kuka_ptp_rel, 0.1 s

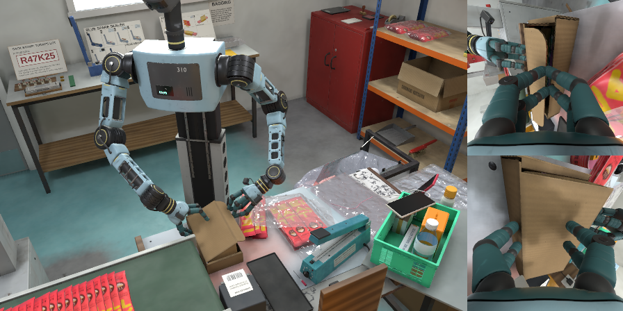R joints 31 9 -71 65 77 -54 -96, 336 105 75, -24 62 -75, -55 54 63, 69, tips 19 -46 131, 19 39 131, -19 39 131, -19 -48 130. L joints -44 22 9 98 101 -51 -110, 259 223 91, 49 -71 -51, -30 41 -86, 0, tips 18 5 130, 19 -5 129, -19 1 127, -19 11 132. Torso joints 803. Base. Camera 1362 506 1114, -81 -19 -56, -20 98 -5

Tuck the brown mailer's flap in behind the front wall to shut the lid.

R: PTP_REL {A1 0.01, A2 0.33, A3 -0.25, A4 0.71, A5 -0.70, A6 0.17, A7 1.23}
R: GRIP(66.3)
R: SET_index({index_x 0.0, index_y -0.9, index_z -0.1})
R: SET_middle({middle_x 0.0, middle_y -0.9, middle_z 0.0})
L: PTP_REL {A1 0.69, A2 -0.82, A3 -0.17, A4 -1.11, A5 0.55, A6 -0.18, A7 -1.16}
